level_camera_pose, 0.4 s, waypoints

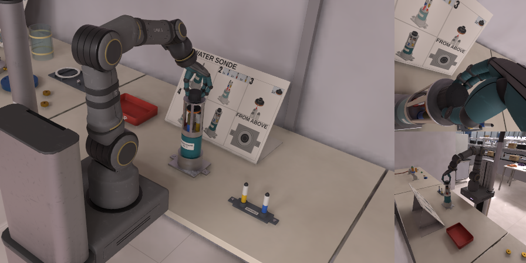R 35 616 1209, -11 99 -4, 94 12 32, 32, tips 13 17 104, 21 62 105, 6 63 105. Base. Camera 889, 4 53 85, 100 -7 0
R509654552489599496594512532032t500500500i500500500m500500500 B500500500

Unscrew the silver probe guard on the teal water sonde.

R509654552497599489524511596017t502532488i497483496m499483494
